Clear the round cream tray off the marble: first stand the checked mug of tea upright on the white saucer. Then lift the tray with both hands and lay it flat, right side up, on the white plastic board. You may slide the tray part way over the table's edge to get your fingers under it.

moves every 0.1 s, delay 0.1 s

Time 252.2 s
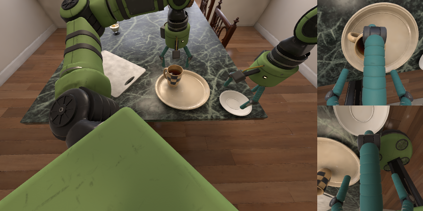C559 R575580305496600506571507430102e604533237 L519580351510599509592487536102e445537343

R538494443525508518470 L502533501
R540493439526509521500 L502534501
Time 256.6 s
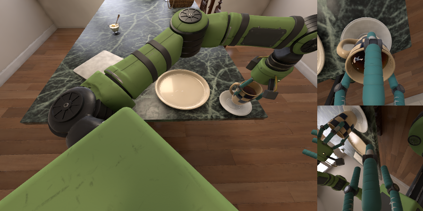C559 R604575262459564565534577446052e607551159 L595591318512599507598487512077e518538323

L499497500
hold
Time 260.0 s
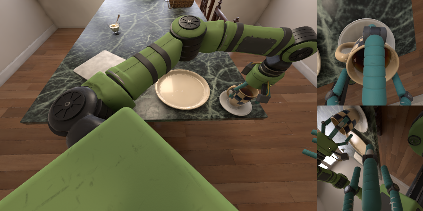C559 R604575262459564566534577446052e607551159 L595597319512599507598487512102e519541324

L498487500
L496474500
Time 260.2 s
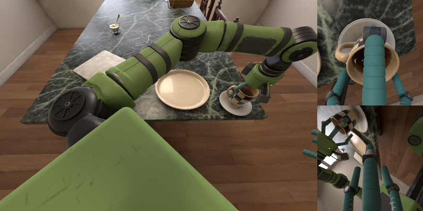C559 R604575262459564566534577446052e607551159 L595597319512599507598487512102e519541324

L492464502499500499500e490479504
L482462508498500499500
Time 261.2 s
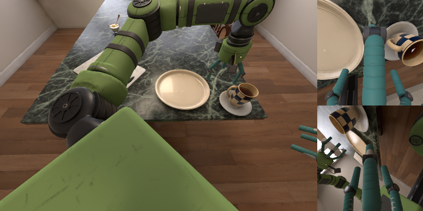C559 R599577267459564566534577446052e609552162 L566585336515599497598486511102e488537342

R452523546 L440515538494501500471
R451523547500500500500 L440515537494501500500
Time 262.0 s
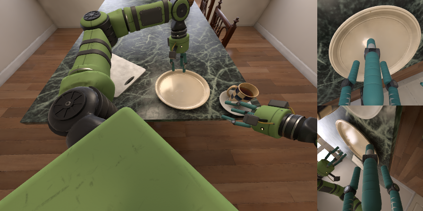C559 R566593298459565565535576445052e618558197 L525595361517597484598485511052e450546345

R469515530 L462509524
R481510520 L476505515
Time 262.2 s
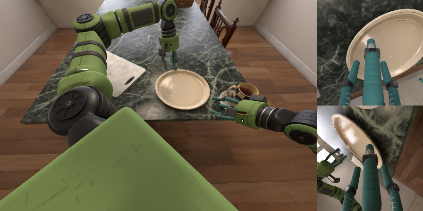C559 R559597305459565564535576445052e617560207 L516597367517597481598485511052e445547344

R491506511 L487502508499500500500
R497503504
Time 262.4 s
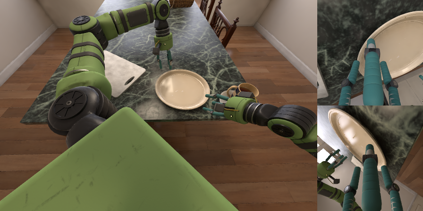C559 R554599309459565564535576445052e615561213 L511598370517596479598485510052e443548343

hold
R500500500
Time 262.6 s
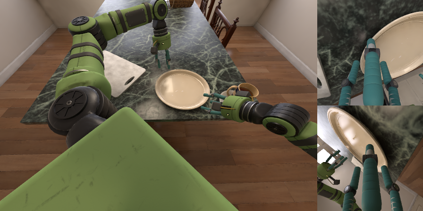C559 R554599310459565565534576445052e615562215 L509598371517596479598485511052e442548343

hold
hold
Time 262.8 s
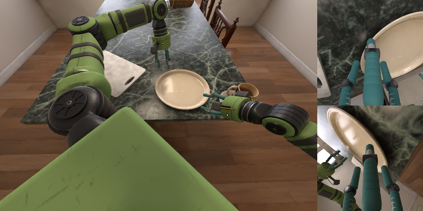C559 R553600310459565565534576445052e615562215 L509598371517596478598485511052e442548343

hold
R500504500 L500505500
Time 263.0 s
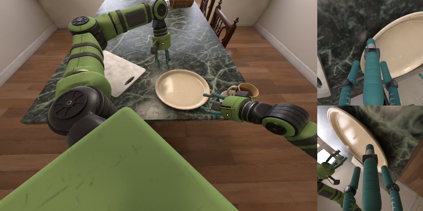C559 R553599310459565565534576445052e615562215 L509598371517596479598485511052e442548343

R500510500 L500511500
R499518501 L500521499
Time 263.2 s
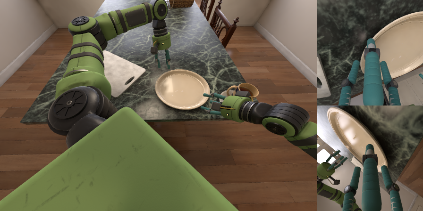C559 R554600311459564565534576445052e615562215 L509599371517596479598485511052e442548343

R498522502 L501527499
R496521506 L502527498
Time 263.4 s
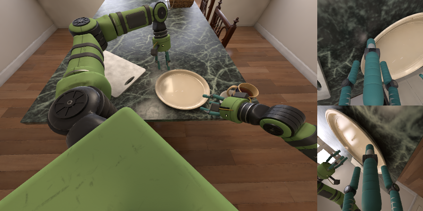C559 R554602311459565565534576445052e615564215 L509602371517596479598485510052e442549343

R495517509500500500496 L503523497500500500496
R494513509 L503516497
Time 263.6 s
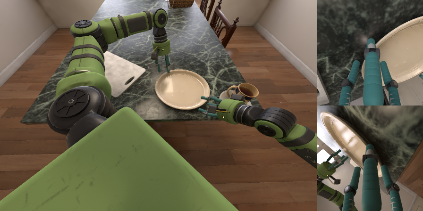C559 R553606311459565565534576445052e614566216 L509607371517596478598485511052e442551343

R495510508500500500473 L502510498500500500471
R496508506 L501504498
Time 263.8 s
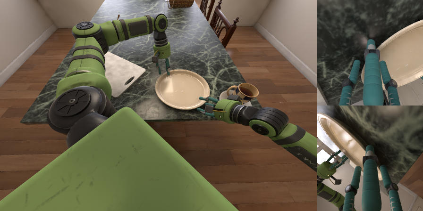C559 R552608313459565565534576445048e613568217 L510610370517596478598485510048e442552343

R498506504500500500462 L501502498500500500463
R498504503
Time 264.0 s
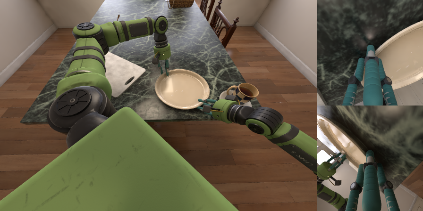C559 R551610314459565564534576445022e613569219 L510611370517596479598485511022e442552343

R498502503 L502501497
hold
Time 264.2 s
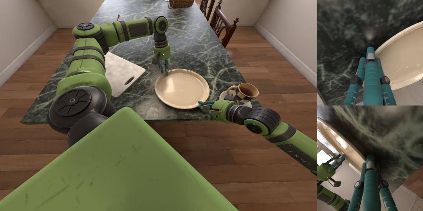C559 R551611314459565564535576445010e612569219 L510611370517596478598485511019e442552343

R498501502
hold
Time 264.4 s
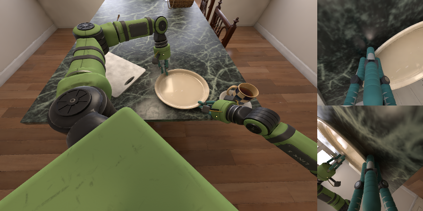C559 R551611314459565564534576445009e612569219 L510611370517596478598485512018e442552343

hold
R498497502 L502497497
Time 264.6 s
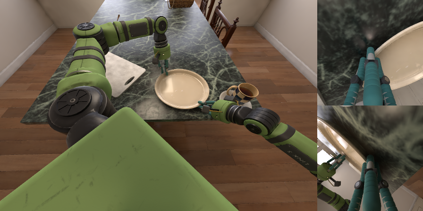C559 R551612314459564565534577446009e612570219 L510611370517596478598485512018e443552343

R498492502 L502492497
R497482502 L500483498
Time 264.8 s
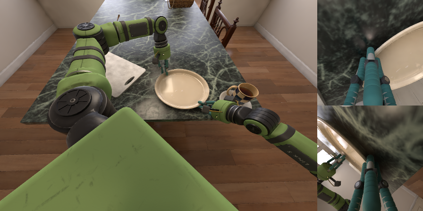C559 R551611314459564565534577446009e612570219 L510611370517596478598485512018e443552343

R495473502 L497473498
R489466504500499500500 L490466499501501500500
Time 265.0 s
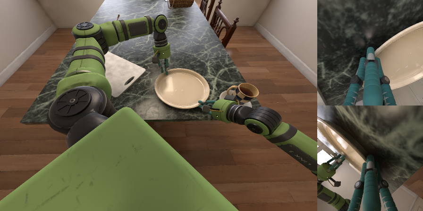C559 R551610314459565565534576445009e612569219 L510609370517596478598485512018e442552343

R482464506500498500500e498478518 L481464501501500500500
R472469509499496500500 L467470502501498500500
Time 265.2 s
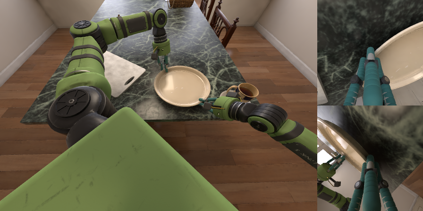C559 R550605315459564565534576446009e613566220 L509604370517596478598485512018e441550343

R462477512500495500500 L456478503501497500500
R453486515500494500500 L445487504501496500500
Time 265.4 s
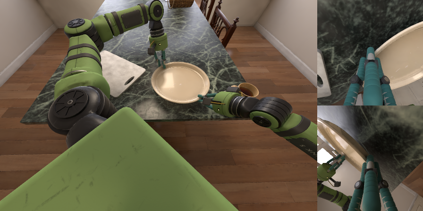C559 R546599316458565564535576446009e612562223 L504598371518596479598485514018e438549342

R446492517500494500500 L438493505501496501500
R442496518500493500500 L433497506501495501500
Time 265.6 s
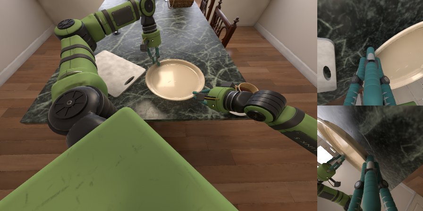C559 R539596318456565563537576447009e610561229 L495595372519596479597485517018e431549339

R441497519500493500500 L431499506501495501500
R440498519500493500500 L431500505501495501500
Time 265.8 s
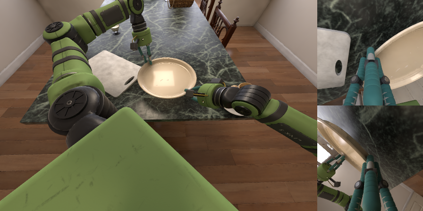C559 R530596321454565561539576448009e606562237 L484594373519596480597485520018e425549335

R440498519500493500500 L431499505501495501500
R440498519500493500500 L431499505501495501500
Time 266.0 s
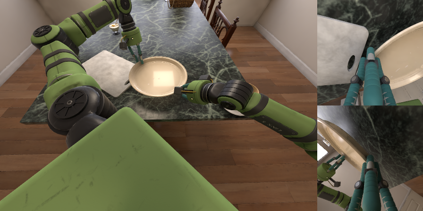C559 R520596324452565559541576450009e600562244 L472595374520596480596485524018e418550331

R441498519500493500500 L432499505501495501500
R440499519500493500500 L432500505501495501500
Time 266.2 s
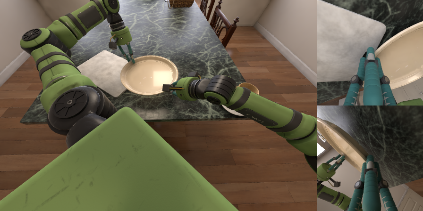C559 R510595327450565557543576452009e594562251 L461594376521596481595484528018e414550327

R441500519500493500500 L433501505501495501500e483504482
R443503518500493500500 L435504504501495501500
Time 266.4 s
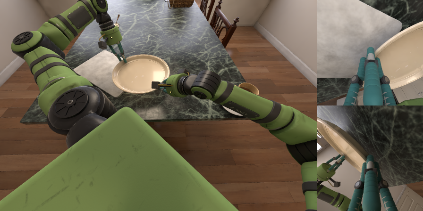C559 R501595330448565555545576453009e587562257 L449595377522596482594484531018e410550323

R447507517500494500500 L440508504501496501500
R455513514500495500500 L450514503501497501500
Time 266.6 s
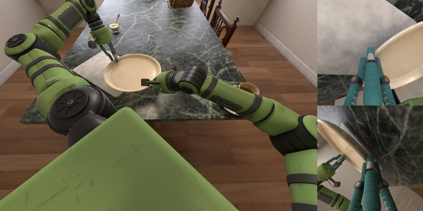C559 R491595334445565553547576455009e579562262 L438594378523596483592484535018e408550321

R464518511500496500500 L461519502501498502500
R475517508 L474518501501499502500
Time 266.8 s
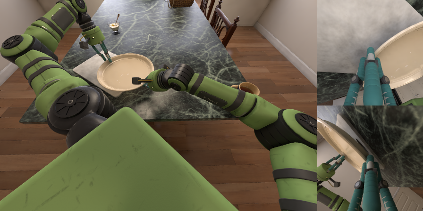C559 R483597336444565551548576457009e572563266 L428596379524596483591484538018e407550319

R484512505500498500500 L484513500
R491506503 L493508499
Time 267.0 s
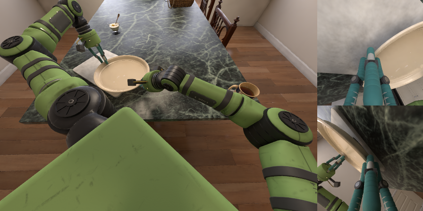C559 R478601338443565550549576458009e567565267 L423600379524596484591484540018e406551319

L498503499501501501500
L500501499
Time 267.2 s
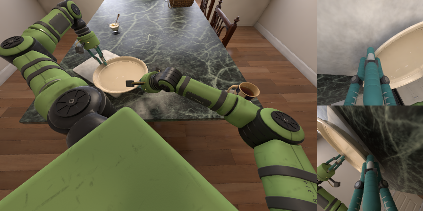C559 R477602338442565550549576458009e566565268 L421601379523596484590485540018e406551318

L501500499
hold
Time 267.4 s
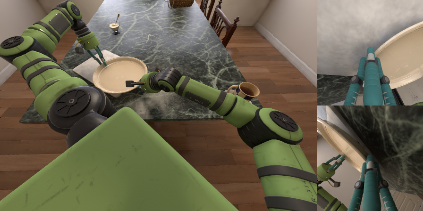C559 R476603338442565550549576458009e565566268 L420602379524596484590485540018e406551319

hold
R499500500 L501502499
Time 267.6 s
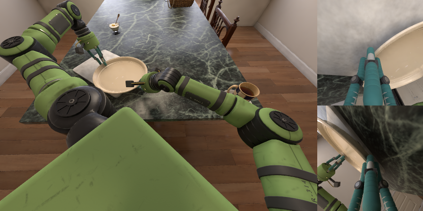C559 R476603338442565550549576458009e565566268 L420602379523596484590485540018e406551318

R499503500 L501505499
R499508500 L501509499
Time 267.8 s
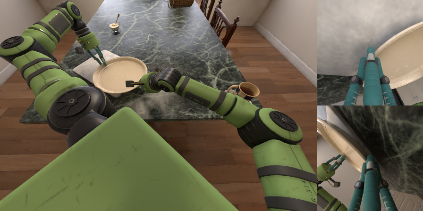C559 R476603338442565550549576458009e565566268 L420602379524596484590485540018e406551319

R499512501 L501513499
R499512501 L501513499
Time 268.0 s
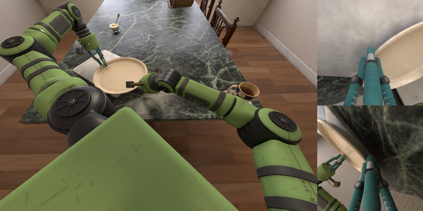C559 R476604338442565550549576458009e565566268 L420603379524596484590485540018e406551319

R499510500 L501511499
R499506500 L501507499
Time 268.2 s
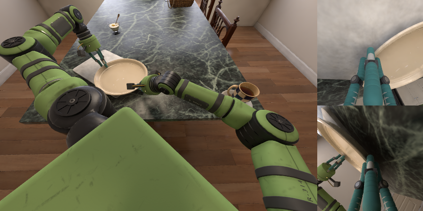C559 R476607338442565550549576458009e565568267 L420606379523596484590485541018e406551318

R499502500499500500526
R500499500
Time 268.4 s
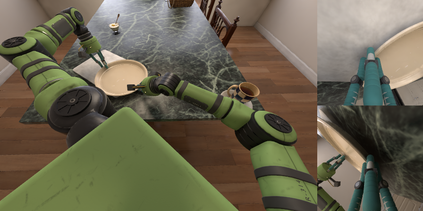C559 R476608338442564550549577458009e565568267 L420607379523596483590485540018e406551319

R500496501500500499540
R501495500
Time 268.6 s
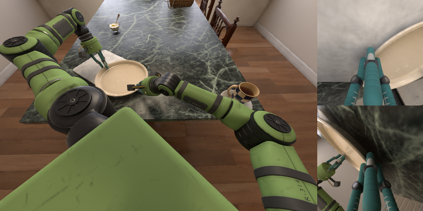C559 R476608338442565549549576458030e565568267 L421607379523596483591485540018e406551319

R501496499500500500500
hold
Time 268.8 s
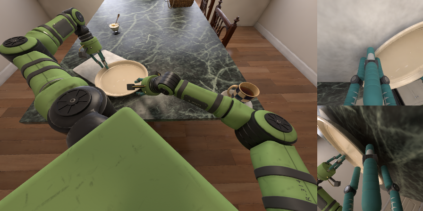C559 R476607338442565550549576458052e565568268 L421607379524596483591485540018e406551319

hold
R500500500
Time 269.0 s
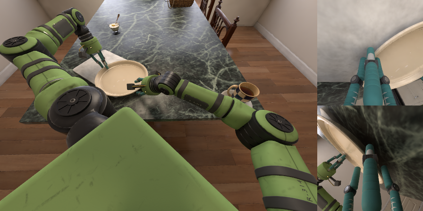C559 R476606338442565550549576458052e565568268 L421607379524596483591485540018e406551319

hold
hold
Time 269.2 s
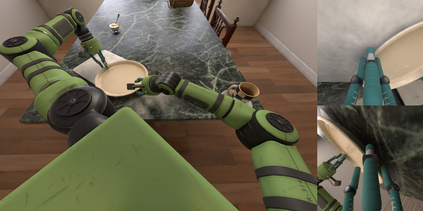C559 R476606338442565549549576458052e565568268 L421607379524596483591485540018e406551319

R502498498
R505494496 L499500501
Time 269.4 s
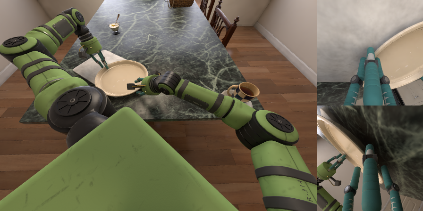C559 R476606338442565549549576458052e565568268 L421607379524596483591485540018e406551319

R510485492 L496500501503499501500
R515475488500500500505 L492500501503497501500
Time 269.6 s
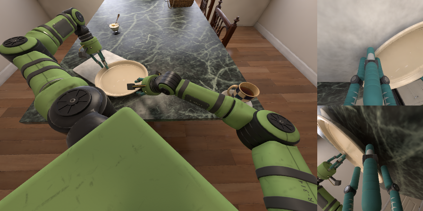C559 R477606337442565549549576458052e566567267 L421607379524596483591485540018e406551319

R517464485 L484500500502492501500
R519458485500500500526 L476500500502487501500
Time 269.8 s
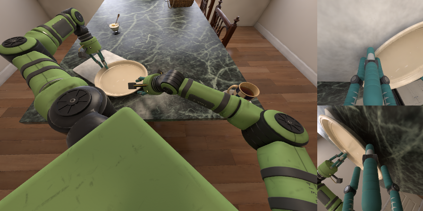C559 R479602336442565550549576458056e569565267 L420607379524596483590485541018e406551318

R518456486 L468501500502482501500
R516460488500500500535 L462501499502478502500
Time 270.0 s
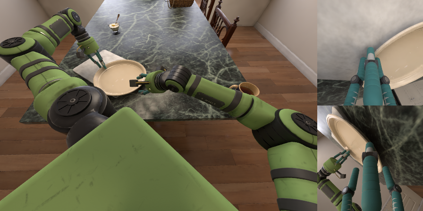C559 R482595333442565550549576458067e573562265 L416607379525596485587485546018e405551318

R511469491 L459501498501475502500
R507480494 L459500497501474502500
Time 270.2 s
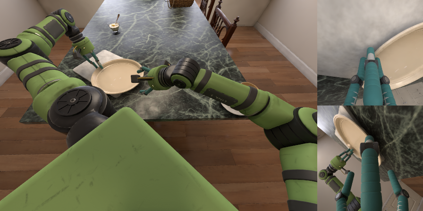C559 R486588331442565550549576458092e577558264 L411607379527596489581484556018e404551316

L461501496501474502500
L465501496500474502500
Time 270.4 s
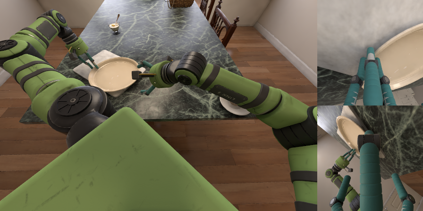C559 R487584329442565550549576458102e579555264 L404607378528596493572484568018e402551314

L471501496500477502500
L477501497500481502500
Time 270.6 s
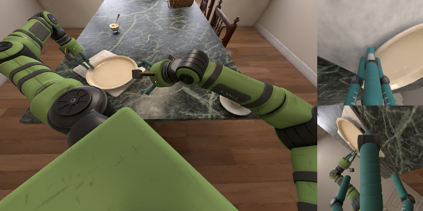C559 R487583329442565550549576458102e579555264 L397607377528596498561484578017e401551312

R500500501 L484501498500487502500
L489502500499491502500
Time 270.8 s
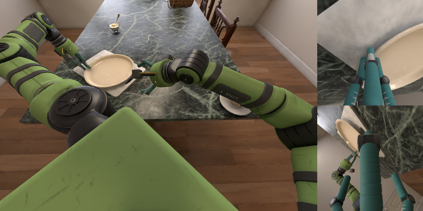C559 R487583329442565550549576458102e579555264 L393607376529596501551484584017e400551310

L494502501499495502500
L497502501
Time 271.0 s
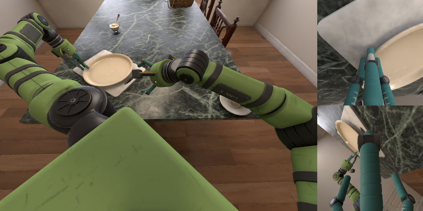C559 R487583329442565550549576458102e579555264 L391607376529596503547484587017e400551309

hold
hold
